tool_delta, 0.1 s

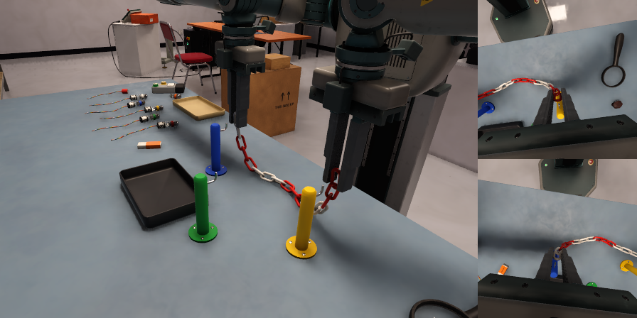R 2 266 682, 0 100 0, 53 0 -85, 20. L 163 266 429, 0 100 0, 53 0 -85, 20. Camera 386, 1 48 88, 100 -2 0

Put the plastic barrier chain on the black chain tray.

R523500462500501500493 L523500462500500500493
